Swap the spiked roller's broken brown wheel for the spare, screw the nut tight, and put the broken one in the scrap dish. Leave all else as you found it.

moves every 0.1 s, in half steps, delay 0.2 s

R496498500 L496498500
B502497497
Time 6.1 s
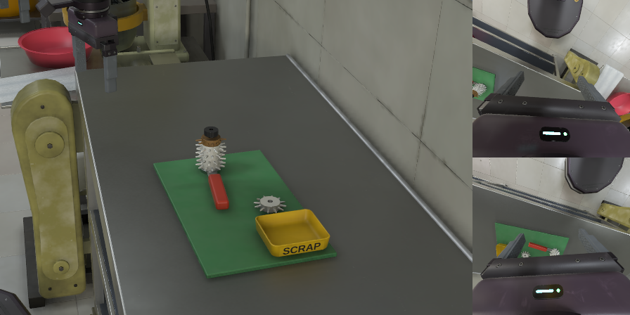C528 R439643601500600500441500581110e383553554 L379640689500600500441500581110e320531726

B506489489
L500500500 B512479479
B517469470
B522460462
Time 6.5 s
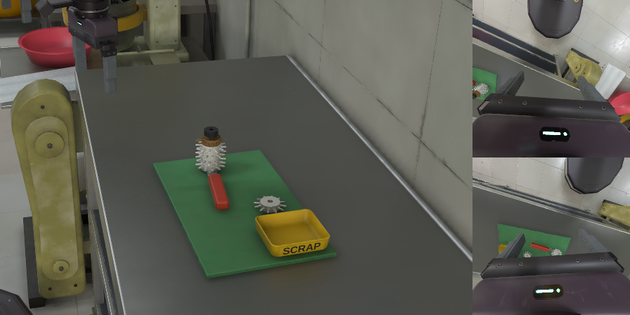C528 R440642596500600500444500583110e385553550 L384640686500600500444500583110e328531724

B525452455
B527448450
B527447448
B527447449
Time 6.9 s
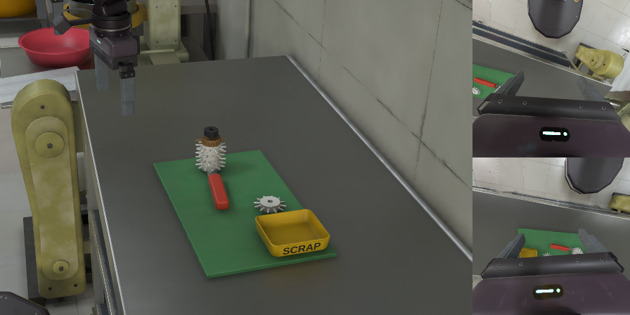C528 R456643564499600500457500590110e392553531 L414640662499600500457500590110e358531711

B526449451
B523455456
B520462462
B516470471
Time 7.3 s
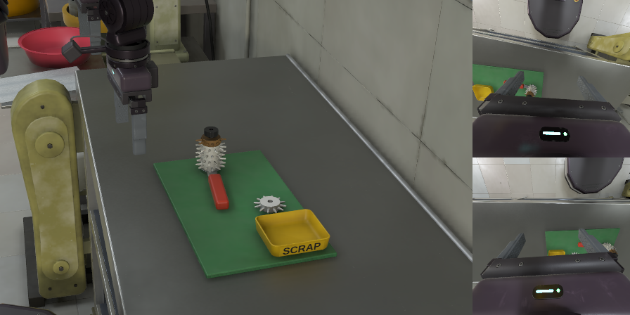C528 R464643533499600501471499596110e395553509 L436640636499600500470499596110e389531692

B511480480
B506491490
hold
hold
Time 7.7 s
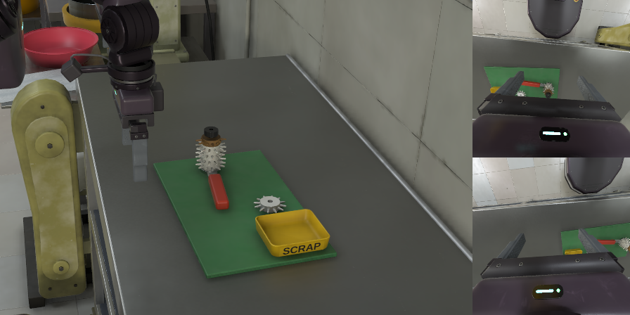C528 R465643522499600501475499597110e396553499 L443640626500600501475499597110e402531683

hold
L501500496
hold
hold
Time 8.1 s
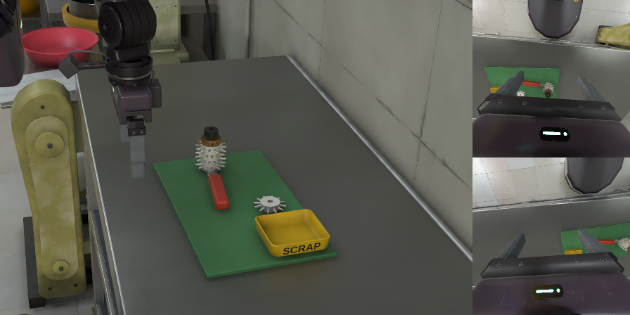C528 R465642523500600500475500597110e396553500 L443640627500600500475500597110e402531683

hold
R496496506
hold
L498500501500500500495
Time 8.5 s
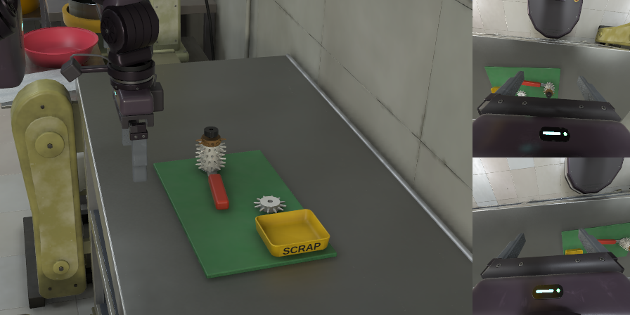C528 R465643523500600500475500597110e396553500 L443640627500600500475500597110e402531683

L510508503500496500500
L526520508500488500485
L546534516500480500500
L563548522500474500490
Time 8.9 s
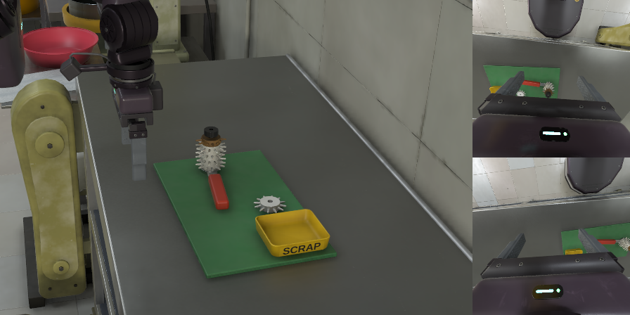C528 R465643523500600500475500597110e397553500 L446642627500600500471500596095e405532682

L572554523499470498500
L575556524499468498490
L575558524499468498500
L576558524499468498489
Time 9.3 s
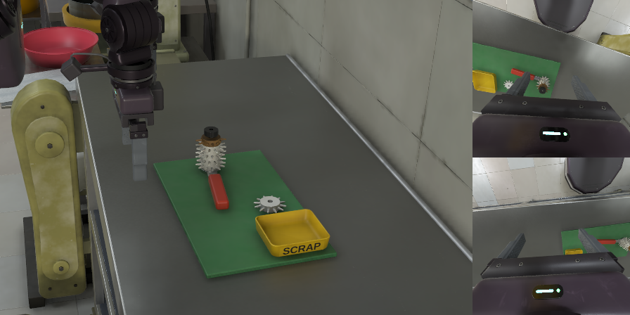C528 R465643523500600500475500597110e396553500 L462654632499600500451500587075e417539679

L576556524499468498500
L576556522501468497491e557564494
L574556523501468497500e556574501
L569554522499470498496e551578505
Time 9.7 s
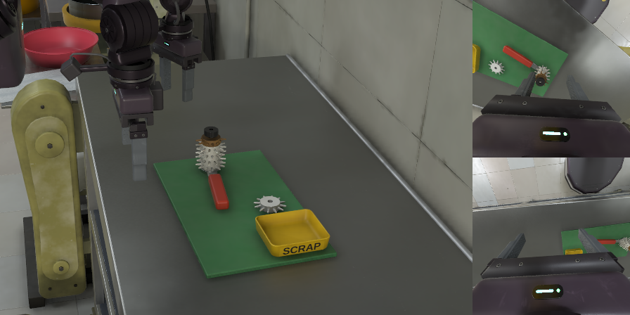C528 R465643523500600500475500597110e396553500 L479667637500600500431499572055e430552677

L557542518499476498500e538568506
L539528514499482498500e527554505
L522516507499488498500e518536502
L510508505
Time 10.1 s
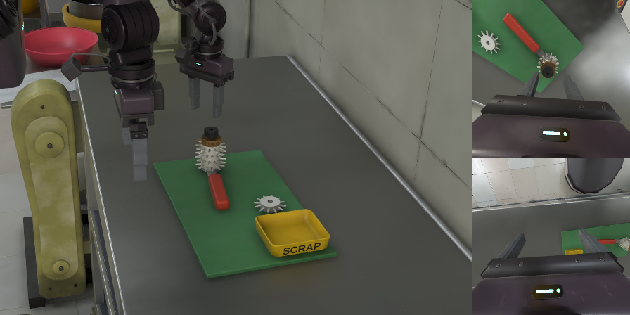C528 R466643523500600500475500597110e396553500 L492677641500600500419500558051e439566679

L503502503
hold
L498498501
L498498501500498500500
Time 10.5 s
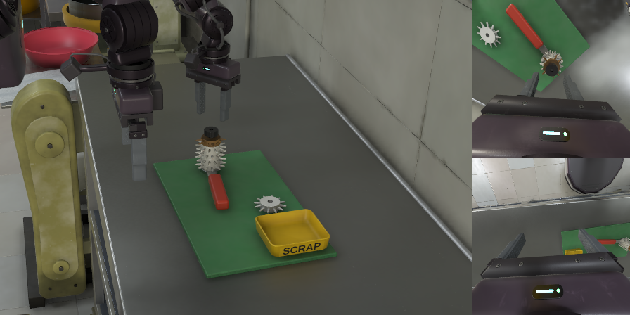C528 R465643523500600500475500597110e396553500 L494678641500600500417500556051e439568679

hold
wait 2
R499500503502502499500
R499502504503502497500
R500504506505504496500e500518487
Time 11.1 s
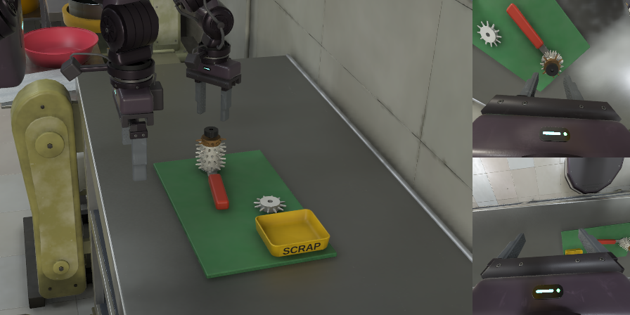C528 R465643523500600501476499597110e396553499 L494678641500600500417500556051e440568679

R503508508507506495500
R506510511508506493500e500530481
R508512516510506492500e500538477
R509514520512506492500e501544474
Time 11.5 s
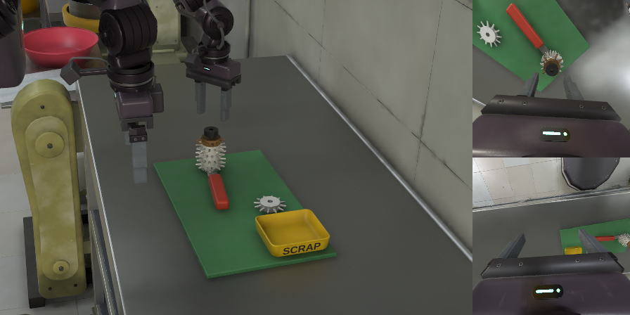C528 R466645524503600505479496598110e395557496 L494678641500600500417500556051e440568679

R513514525512508492500e503548473
R516514533514508491500e508554474
R519514540516506490500e510558475
R523514547516506490500e517558477
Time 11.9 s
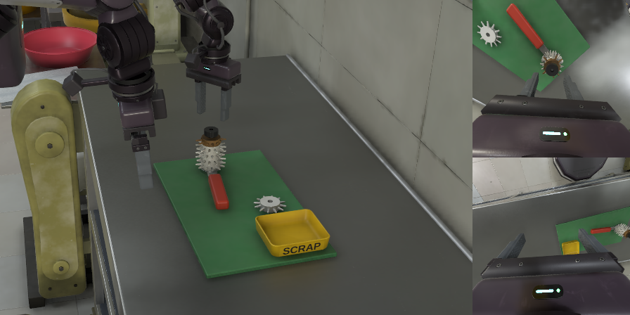C528 R470648529509599514484488598110e394568491 L494678641500600500417500556051e440568679

R525512553516504490500e524564479
R528508560515502488500e529564481
R529504568515500488500e538560487
R531500574515500488500e543556491
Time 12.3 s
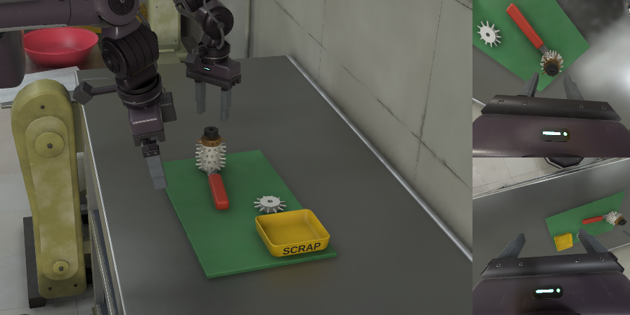C528 R475651539517595525486477596110e398581486 L494678641500600500417500556051e439568679

R530496578513498489500e554556496
R530488583512496487500e558550501
R528482584510494486500e561538506
R525478582505492485500e565524511
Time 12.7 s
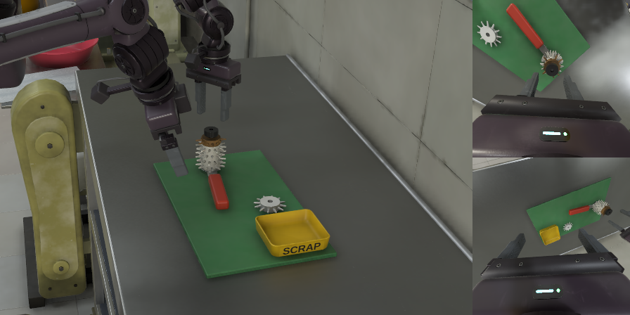C528 R484651558526590536482468593110e409593485 L494678641500600500417500556051e439568679

R523474581504492486500
R519472578503492484500
R517468572500492483500e563496522 Le502504495
R515466567498494484500e558482526
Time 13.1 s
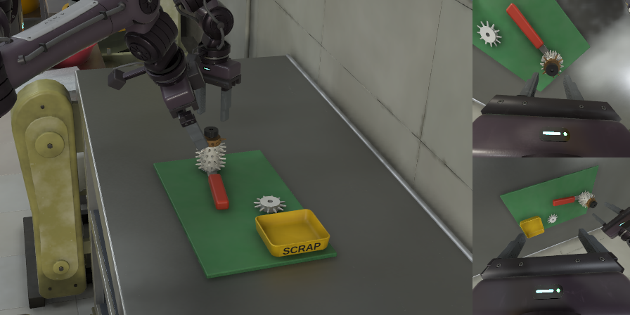C528 R489647574532586540474467591110e423597488 L494678641500600500417500556051e439568679

R515460565495494480500e561472529
R511462555493494479500e553468530
R510466545493494479500e542466528
R509466537493496481500e536462530
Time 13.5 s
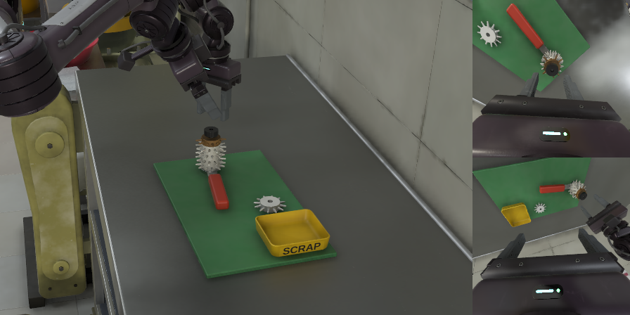C528 R493640587541582540466473590110e436592494 L494678641500600500417500556051e439568679

R509466531491498482500e531456527
R509468524491498482500e525458527
R509470520491500482500e519460523
R508474516492500484500e514462521
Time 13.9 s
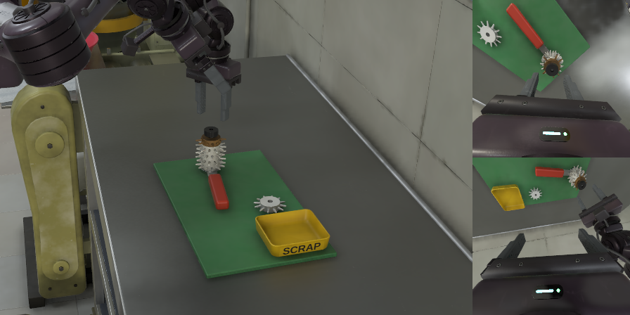C528 R496632595552578536460485590110e442583500 L494678641500600500417500556051e439568679

R507476513493500486500e509464518
R505478507493502487500e505468515
R504480505496502489500e503474514
R503484503497500491500e501482510
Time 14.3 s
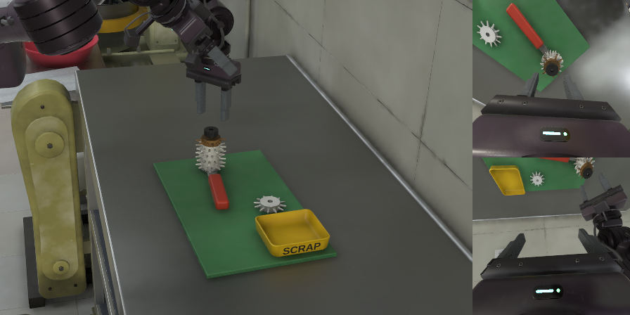C528 R498627598561573531459495591110e444574504 L494678641500600500417500556051e439568679

R501490504495500493500e503484508
R499494503
hold
hold
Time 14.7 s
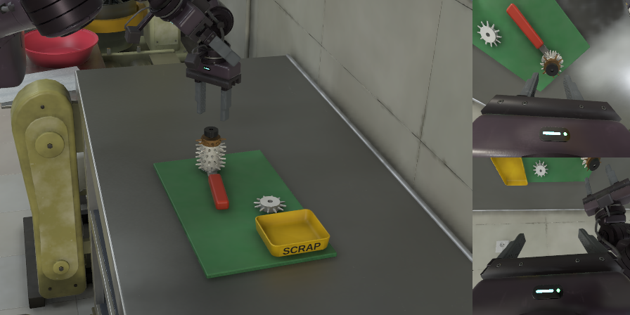C528 R499625598565570529460500591110e444571506 L494678641500600500417500556051e439568679

hold
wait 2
R495496504
hold
hold
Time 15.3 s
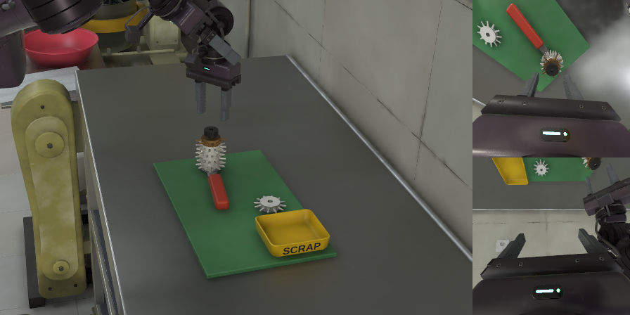C528 R499624598565570529460500592110e444571506 L494678641500600500417500556051e439568679

R496498501
hold
R496496501499500498495
R496480501497496497500
R497456503492490496487 L498498501500502500500
R498428507485484495500
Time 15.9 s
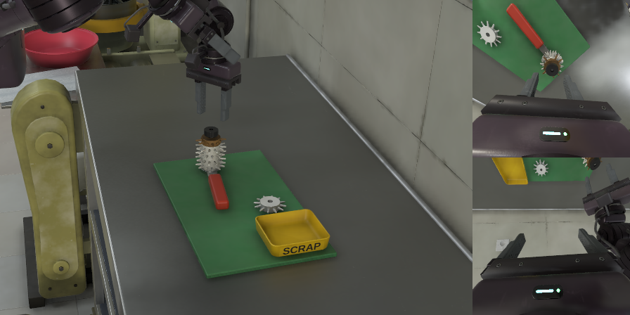C528 R499623598566570529459501591110e444570506 L494678641500600500417500556051e439568679

R499406509482482492492e491460516
R500396511480480490500e487454517
R500398513480478490491e480448522
R501428515480478490500e484456521
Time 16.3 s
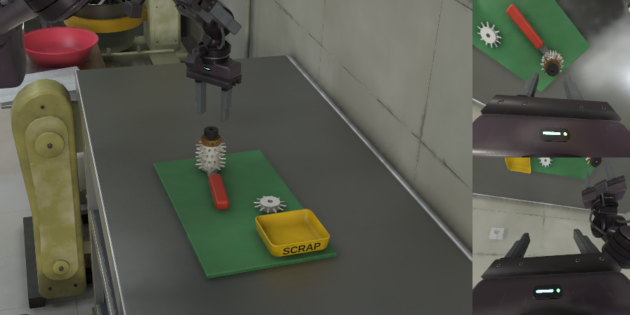C528 R499607599566570529449513585089e441563508 L494678641500600500417500556051e440568679

R503468514478478491491e495474517
R502524512478476491500e510498509 L498500501
R501572510480478490492e519516500
R500600506480478490500e523526498
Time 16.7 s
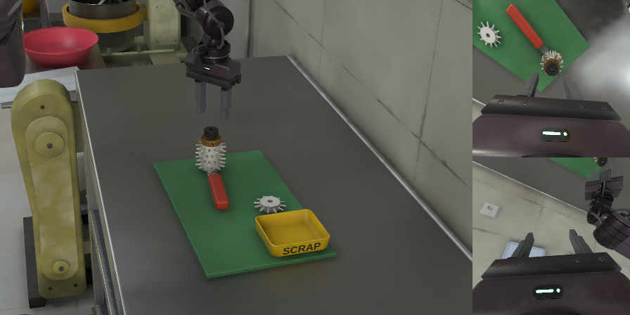C528 R500595602565570529436530571071e439557511 L494678641500600500417500556051e440568679

R498606505481478490490e523530500
R496604506480478490500
R495604504477476489491
R497606503477476489500
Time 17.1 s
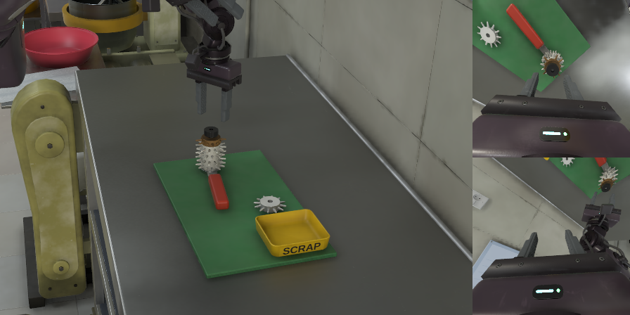C528 R501617603565570529428545554053e444562511 L494678641500600500417500556051e440568679

R497606503477476489490e531532510
R497606503477474489500e531538510
R497606503477474489490e534558507
R499606503477476489500e532572499
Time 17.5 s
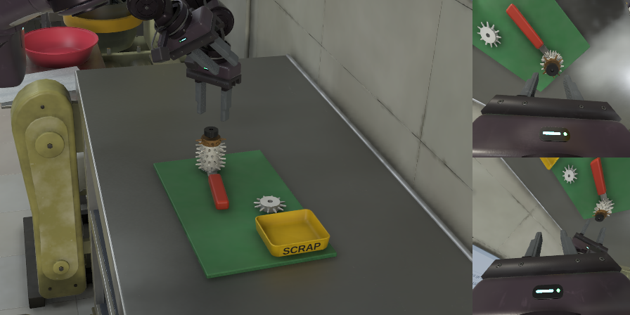C528 R501641604566570529425558530034e451570513 L494678641500600500417500556051e440568679

R499604503477476489491e528576501
R499604503477476489500e522572503
R497604503477476489493e515576501
R499604503477474489500e506578498
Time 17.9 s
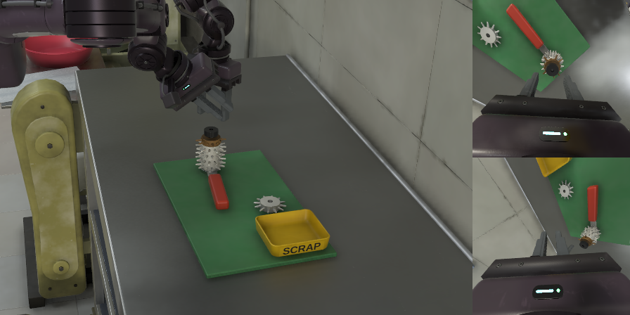C528 R501665604565570529426567505015e457585514 L494678641500600500417500556051e440568679

R501600502480476490494e505576496
R501582502482480492500e504562501
R499558503487486494500e502546506
R499534503494490496500
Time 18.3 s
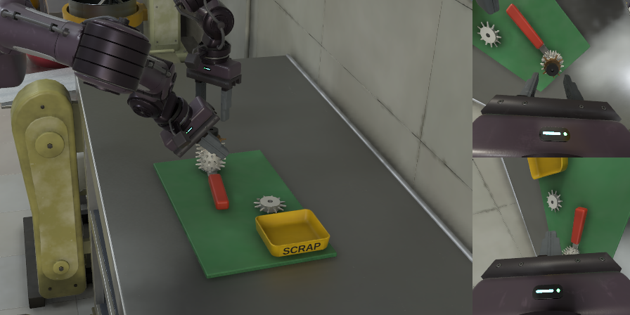C528 R501688604565570529432571480000e459601514 L494678641500600500417500556051e440568679

R499516503497494497500
R499506503
hold
hold
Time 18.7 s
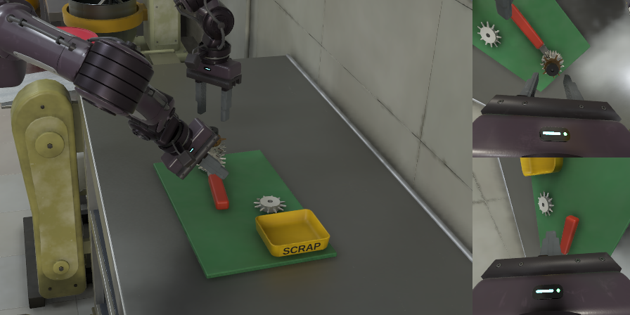C528 R501695604565570529436571472000e459604515 L494678641500600500417500556051e440568679

hold
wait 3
L494498502
hold
hold
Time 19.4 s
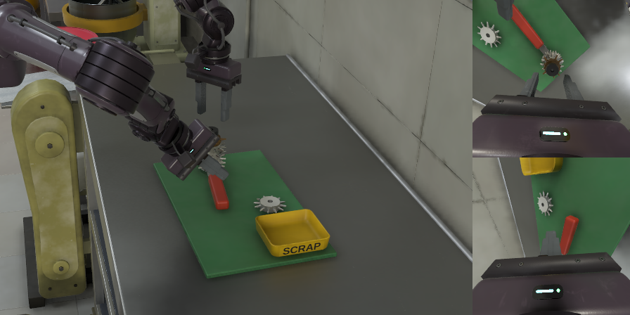C528 R501695605565570529436572472000e459604515 L494678641500600500417500556051e440568679

R496516501e500516500
R496534501500498500500e499528503 L496502501500500500493
R494542500e501530508 L494520502500502500500
R496536501 L490538501500504500500
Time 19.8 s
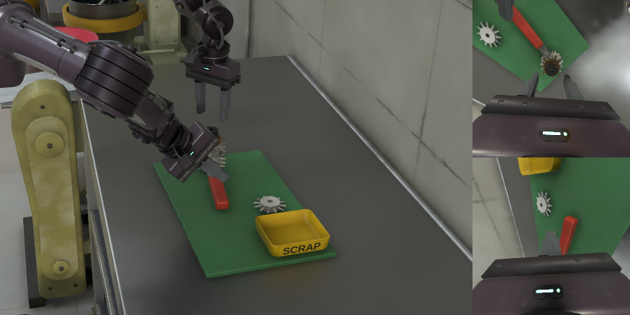C528 R501699605565570530436571471000e459608515 L494679641500600500417500556051e440568679

R496528501 L490546501500504500500
R496518501e499516504 L494542502
R496510501e496518501 L496528501
R496512499e496516499 L498516501e506522504
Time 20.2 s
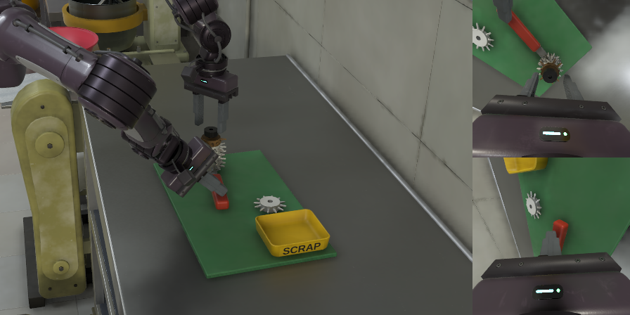C528 R501705605565570530437572471000e459611517 L493688641500600500419499558051e442573678

R496514499
R496514499499498503500
hold
L498500501498500501460
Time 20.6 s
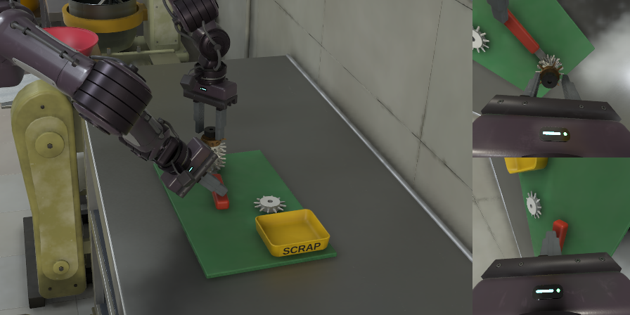C528 R501705605566569530437573472000e458613516 L493690641500600500419500558044e442576679

L498498501498500501460
L497498503500500500469
hold
hold
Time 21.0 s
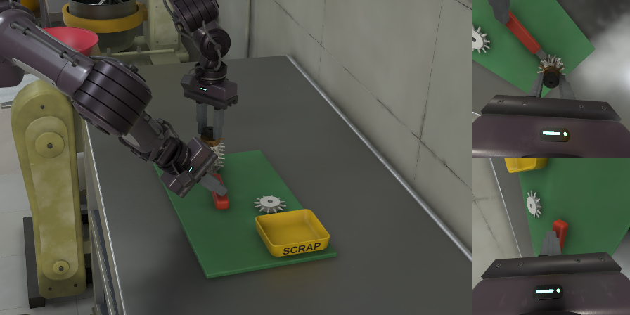C528 R501705605566569531437573472000e458613516 L493690641500600500419500558030e442576679

hold
L499498503500484500500
L499498503500462500500e504526518
L499498503500432500500
L499498504500408500500
L499498504500396500500
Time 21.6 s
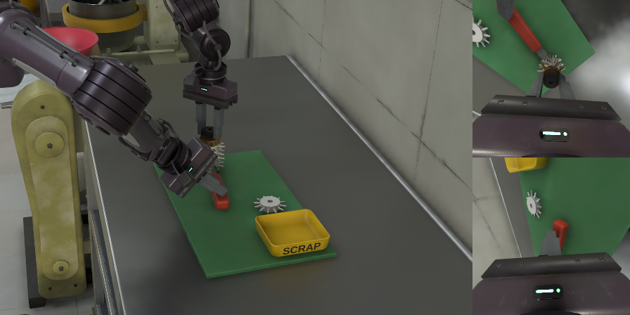C528 R501705605566569531437573471000e458613516 L492690641500600500406500534030e443580682

L499498503500396500500
L497498503500396500500
L497498503500396500500
L497498503500398500500
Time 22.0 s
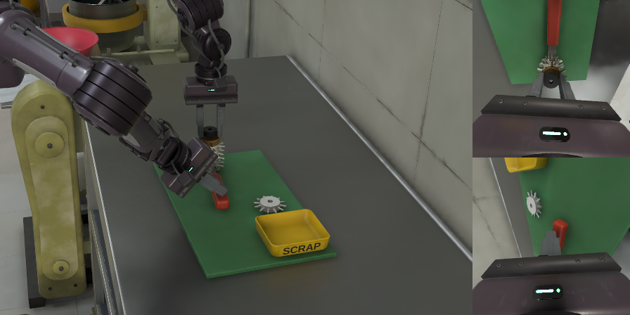C528 R501705605566569531437573472000e458613516 L493690641500600500406500466030e443587687

L499498503500398500500e501520504
L499498503500396500500
L499498503500396500500
L498498501500396500500e501518502
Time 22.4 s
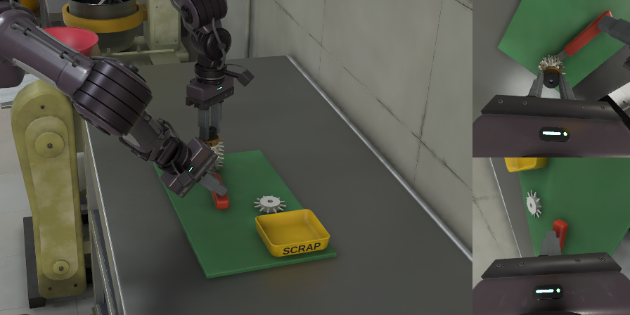C528 R501705605566569531437573471000e458613516 L493690641500600500458500409030e443592689

L498498501500398500500e501502497
L498498501500398500500e501500497
L498498501500396500500e501500497
L498498501500396500500e501498497
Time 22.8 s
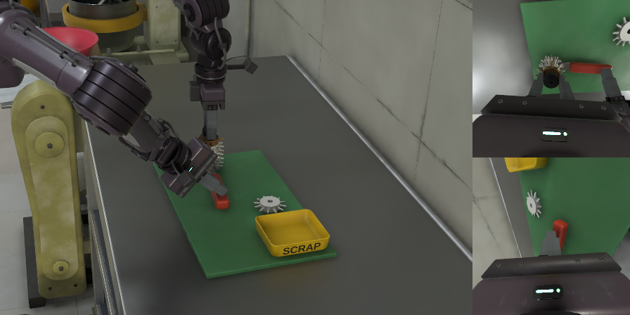C528 R501705605566569531437573471000e458613516 L493690641500600500535500406030e443594690

L498498501500396500500e501500497
L497498499500396500500e501498497
L499498498500396500500e501500497
L499498498500398500500e501500497
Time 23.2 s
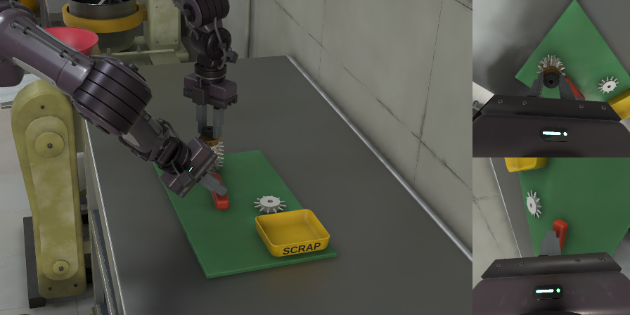C528 R501705605566569531437573471000e458613516 L492690641500600500595500469030e443594689

L499498498500398500500e501498497
L499498498500396500500e501502497
L499498498500396500500e501500497
L502498499500396500500e501500497
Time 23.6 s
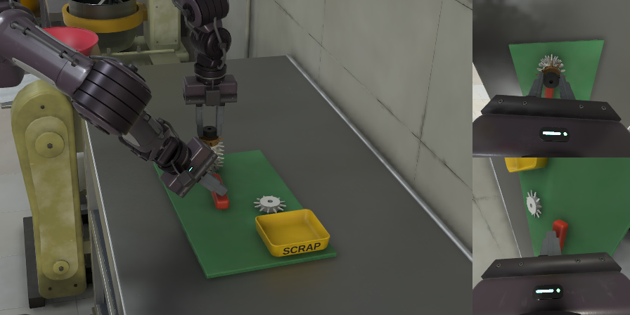C528 R501705605566569531437573472000e458613516 L492690641500600500593500537030e443594689

L502498499500398500500e501500497
L500498500500398500500e501500497
L500498500500404500500e501500497
L500498500500440500500
